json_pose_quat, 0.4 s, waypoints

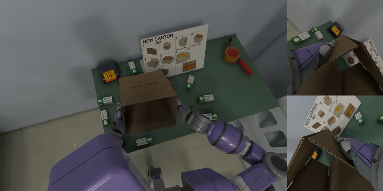R 451 -161 208, 34 89 -30, 69 -45 -56, 30, tips 58 103 74, 27 143 97, 4 153 102, -17 144 99. L 444 -13 209, 41 -86 -29, -65 -50 56, 30, tips 55 -104 74, 27 -145 95, 4 -154 102, -18 -146 96. Base. Camera 222 -23 987, 35 -6 -94, -17 -99 0
{"right": {"position": [0.451, -0.161, 0.208], "rotation": [0.470, -0.773, -0.229, -0.360], "gripper": 0.030, "thumb": [0.058, 0.103, 0.074], "index": [0.027, 0.143, 0.097], "middle": [0.004, 0.153, 0.102], "ring": [-0.017, 0.144, 0.099]}, "left": {"position": [0.444, -0.013, 0.209], "rotation": [0.457, 0.780, -0.197, 0.380], "gripper": 0.030, "thumb": [0.055, -0.104, 0.074], "index": [0.027, -0.145, 0.095], "middle": [0.004, -0.154, 0.102], "ring": [-0.018, -0.146, 0.096]}, "base": [0.000, 0.000, 0.000]}

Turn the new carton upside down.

{"right": {"position": [0.467, -0.172, 0.235], "rotation": [0.503, -0.826, -0.155, -0.204], "gripper": 0.029, "thumb": [0.057, 0.102, 0.075], "index": [0.026, 0.142, 0.099], "middle": [0.005, 0.153, 0.102], "ring": [-0.018, 0.146, 0.094]}, "left": {"position": [0.456, -0.029, 0.235], "rotation": [0.492, 0.832, -0.104, 0.236], "thumb": [0.057, -0.103, 0.075], "index": [0.027, -0.145, 0.096], "middle": [0.004, -0.151, 0.104], "ring": [-0.017, -0.143, 0.100]}}
